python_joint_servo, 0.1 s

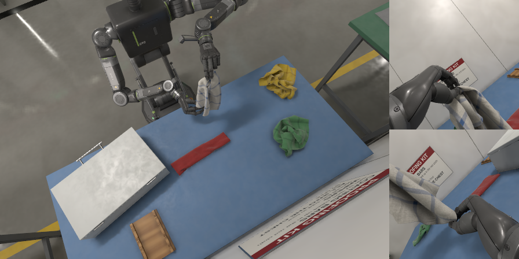R joints 39 13 -62 101 -31 -56 150, 551 79 965, 60 78 -15, 79 -61 0, 0, tips 13 37 125, 25 45 124, 6 50 126, -10 40 60, -21 40 55. L joints 120 52 -99 119 29 -50 82, 556 122 1231, 71 -22 -67, -64 20 -74, 0, tips 19 -45 122, 25 -58 125, 6 -53 123, -10 -43 56, -22 -42 51. Torso joints 288. Base. Camera 1054 -152 2019, -36 12 -92, 46 88 -6
right.servo_j([0.678, 0.227, -1.079, 1.769, -0.544, -0.981, 2.625])
right.gripper.move(0.000)
right.move_thumb(0.013, 0.037, 0.125)
right.move_index(0.025, 0.045, 0.124)
right.move_middle(0.006, 0.050, 0.126)
right.move_ring(-0.010, 0.040, 0.060)
right.move_little(-0.021, 0.040, 0.055)
left.servo_j([2.094, 0.905, -1.736, 2.085, 0.511, -0.871, 1.437])
left.gripper.move(0.000)
left.move_thumb(0.019, -0.045, 0.122)
left.move_index(0.025, -0.058, 0.125)
left.move_middle(0.006, -0.053, 0.123)
left.move_ring(-0.010, -0.043, 0.056)
left.move_little(-0.022, -0.042, 0.051)
torso.move(0.288)
base.move(0.000, 0.000, 0.000)

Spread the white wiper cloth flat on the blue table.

right.move_thumb(0.019, 0.068, 0.111)
right.move_index(0.019, 0.035, 0.118)
right.move_middle(0.005, 0.034, 0.117)
right.move_ring(-0.010, 0.041, 0.058)
right.move_little(-0.020, 0.040, 0.054)
left.move_thumb(0.019, -0.065, 0.112)
left.move_index(0.021, -0.044, 0.120)
left.move_middle(0.005, -0.045, 0.119)
left.move_ring(-0.011, -0.042, 0.056)
